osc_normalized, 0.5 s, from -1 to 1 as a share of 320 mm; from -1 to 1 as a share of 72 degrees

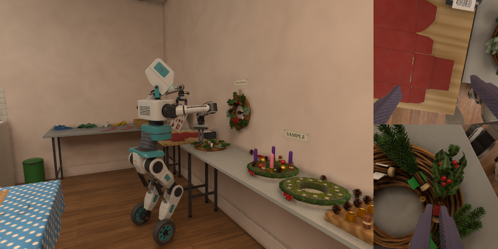R 430 -155 62, -2 1 -100, -56 83 1, 14. L 485 194 315, 0 0 -100, 0 -100 0, 128. Base. Camera -1055 -1729 535, 64 76 -14, 77 -64 -2

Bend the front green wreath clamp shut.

[-0.013, -0.188, 0.028, 0.072, 0.092, 0.524, 0.63, 0.000, 0.000, 0.000, 0.000, 0.000, 0.000, -1.00, 0.000, 0.000, 0.000]
